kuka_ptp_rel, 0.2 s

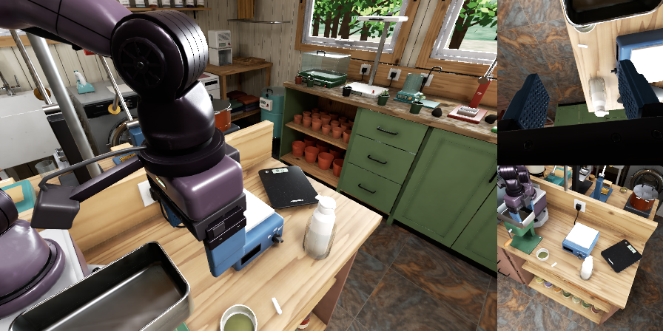R joints 49 1 -2 112 2 65 -51, 213 -246 337, 5 0 -100, 0 100 0, 76. Camera 129 -414 546, 56 62 -55, 74 -67 0

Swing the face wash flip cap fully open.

PTP_REL {A1 -2.22, A2 3.98, A3 1.66, A4 -1.92, A5 3.19, A6 -4.48, A7 2.26}
